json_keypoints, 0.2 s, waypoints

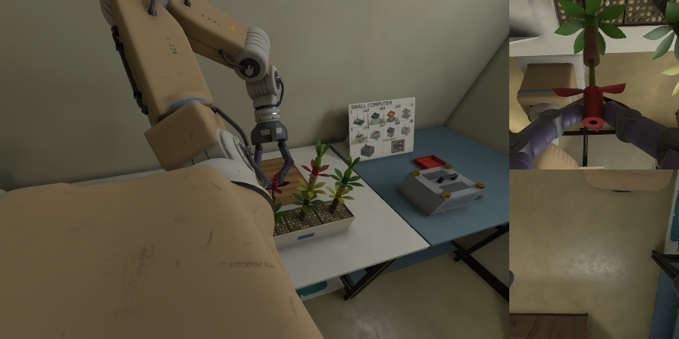R 366 -181 307, 0 0 -100, 0 100 0, 126, tips 0 -74 146, 0 74 147. L 165 406 287, 2 -50 -86, 100 4 0, 11, tips 0 13 145, 0 -14 146. Base. Head 77 40. Camera 38 84 616, 17 74 -65, 97 -23 0
{"right": {"points": [366.4, -181.4, 427.1, 366.3, -254.5, 307.1, 366.3, -108.4, 307.1], "thumb": [0.0, -74.4, 146.1], "index": [0.0, 73.7, 146.7]}, "left": {"points": [162.7, 466.1, 390.9, 180.3, 406.2, 287.3, 149.4, 405.1, 287.3], "thumb": [0.0, 13.2, 145.0], "index": [0.0, -14.2, 145.6]}, "base": [0.0, 0.0, 0.000], "head": [1.342, 0.706]}

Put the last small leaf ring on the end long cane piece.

{"right": {"points": [366.5, -181.5, 427.0, 366.2, -254.7, 307.1, 366.3, -108.6, 307.0], "index": [0.0, 73.6, 146.8]}, "left": {"points": [162.8, 464.8, 374.9, 174.5, 405.5, 270.8, 154.5, 404.9, 270.8], "thumb": [0.0, 0.5, 139.1], "index": [0.0, 6.5, 136.4]}, "head": [1.340, 0.706]}
